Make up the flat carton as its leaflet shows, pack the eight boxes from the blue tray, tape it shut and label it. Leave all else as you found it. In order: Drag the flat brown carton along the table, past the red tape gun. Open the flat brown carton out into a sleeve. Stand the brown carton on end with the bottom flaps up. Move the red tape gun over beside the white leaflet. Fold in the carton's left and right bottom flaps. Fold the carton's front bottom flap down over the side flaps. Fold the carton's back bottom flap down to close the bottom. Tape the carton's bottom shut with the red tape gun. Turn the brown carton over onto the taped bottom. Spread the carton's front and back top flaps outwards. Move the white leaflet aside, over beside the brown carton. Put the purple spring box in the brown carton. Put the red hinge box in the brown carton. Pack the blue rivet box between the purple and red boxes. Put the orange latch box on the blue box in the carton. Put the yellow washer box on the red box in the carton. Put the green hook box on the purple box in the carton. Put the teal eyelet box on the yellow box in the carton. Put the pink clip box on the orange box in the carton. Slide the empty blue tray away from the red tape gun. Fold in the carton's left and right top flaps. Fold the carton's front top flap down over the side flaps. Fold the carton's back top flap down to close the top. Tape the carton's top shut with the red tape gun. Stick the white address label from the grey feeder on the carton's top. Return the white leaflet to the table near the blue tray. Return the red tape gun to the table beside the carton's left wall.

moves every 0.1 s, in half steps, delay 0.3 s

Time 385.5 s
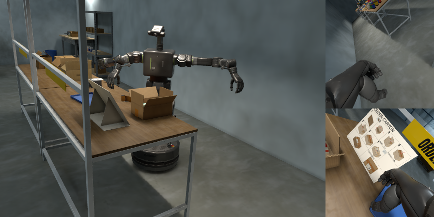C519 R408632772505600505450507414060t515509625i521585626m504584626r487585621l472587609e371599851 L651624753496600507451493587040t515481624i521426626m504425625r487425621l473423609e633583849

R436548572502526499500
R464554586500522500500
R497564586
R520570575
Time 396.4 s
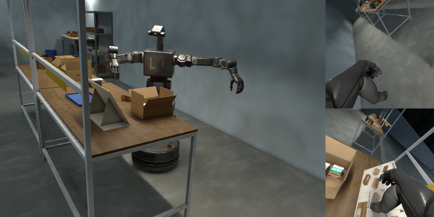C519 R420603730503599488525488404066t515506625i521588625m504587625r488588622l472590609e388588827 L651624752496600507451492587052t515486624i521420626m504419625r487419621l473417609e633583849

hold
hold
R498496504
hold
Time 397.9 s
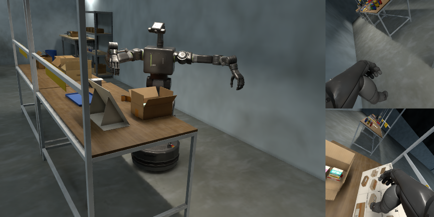C519 R420594730503599488525487404066t515506625i521588625m504587625r488588622l472590609e393586825 L651616753496600506451493587052t515486624i521420626m504419625r487419621l473417609e633577849

hold
hold
hold
hold
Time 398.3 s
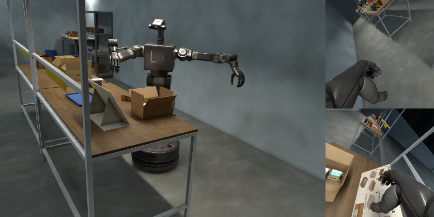C519 R420591730503599488525488404066t515506625i521588625m504587625r488588622l472590609e398586824 L651612752496600507451492587052t515486624i521420626m504419625r487419621l473417609e632574848

hold
B500505496
B501511491
L501500502 B501518485
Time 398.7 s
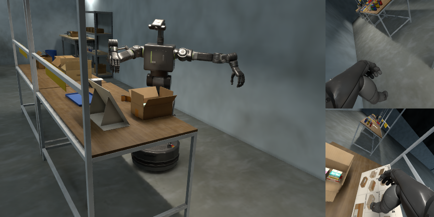C519 R420590730503599488525488404066t515506625i521588625m504587625r488588622l472590609e398586824 L651612752496600507451493587052t515486624i521420626m504419625r487419621l473417609e633574848

B501524481
B502530476
B503536472
R500498500 B503541468
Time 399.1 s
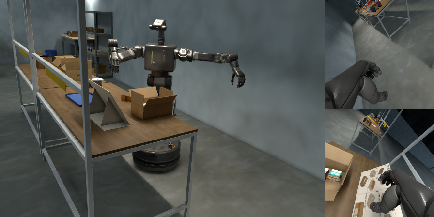C519 R419591731503599488522488403066t515506625i521588625m504587625r488588622l472590609e401586825 L651611748497600507453493588052t515486624i521420626m504419625r487419621l473417609e635574844

B503545464
L501498502 B504549460
B504553457
B505556455
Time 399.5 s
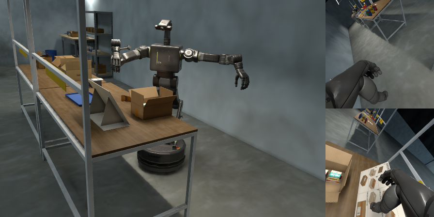C519 R422590734502599488514488402066t515506625i521588625m504587625r488588622l472590609e411586829 L654612732497600507460493592052t515486624i521420626m504419625r487419621l473417609e646574829

B505559453
B506561451
B506562450
B506563449
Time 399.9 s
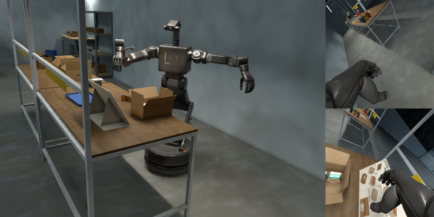C519 R425590739500599488502488401066t515506625i521588625m504587625r488588622l472590609e426586835 L655612707498600507472493596052t515486624i521420626m504419625r487419621l473417609e660574804

B505562450
B505561451
B505559453
B505557454
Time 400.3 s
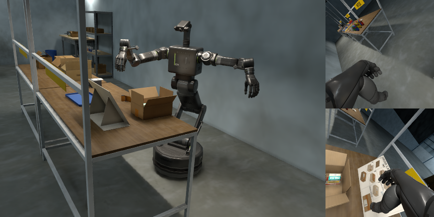C519 R430590743498599488487488402066t515506625i521588625m504587625r488588622l472590609e445586838 L653612678499600507487492599052t515486624i521420626m504419625r487419621l473417609e671574773

B505554456
B504551458
B504547462
B503542466
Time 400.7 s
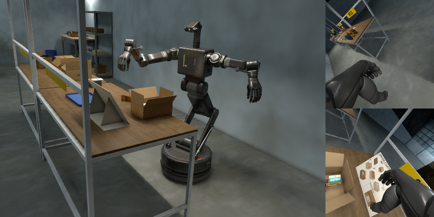C519 R435590747496599488473488404066t515506625i521588625m504587625r488588622l472590609e463586839 L646612651500600507501493600052t515486624i521420626m504419625r487419621l473417609e678574743

B503537471
B502532475
B502526479
B501519484
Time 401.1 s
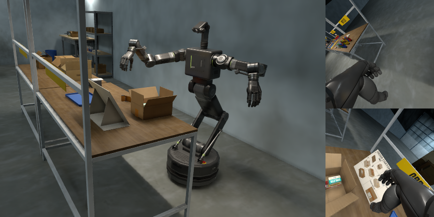C519 R439590749495599489462488408066t515506625i521588625m504587625r488588622l472590609e478586838 L638612629501600508513492599052t515486624i521420626m504419625r487419621l473417609e680574717

B501513489
B500507495
hold
R501498504
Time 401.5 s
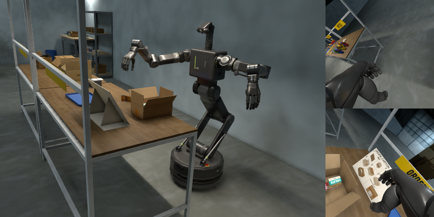C519 R442590750494599489456488411066t515506625i521588625m504587625r488588622l472590609e486586836 L632612617502600507519492598052t515486624i521420626m504419625r487419621l473417609e680574702

hold
hold
hold
hold
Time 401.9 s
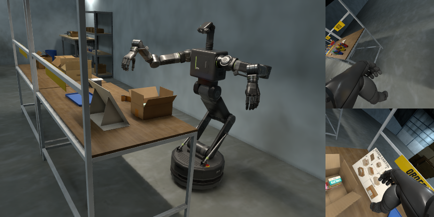C519 R442590751494599489456488411066t515506625i521588625m504587625r488588622l472590609e487586836 L631611616502600507520493598052t515486624i521420626m504419625r487419621l473417609e680573700

hold
hold
R501502504 L475492540497510501500
R501504503501500498500 L450492574497520501500
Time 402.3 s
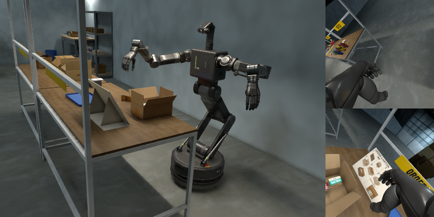C519 R442590751494599489456488411066t515506625i521588625m504587625r488588622l472590609e487586836 L631612616502600507520492598052t515486624i521420626m504419625r487419621l473417609e680574700

R501506503503500499500 L437492600497526501500
R501506504 L437492600499524502500
R501506503 L436492599499524502500
R502506501503500499500 L434492599499526504500
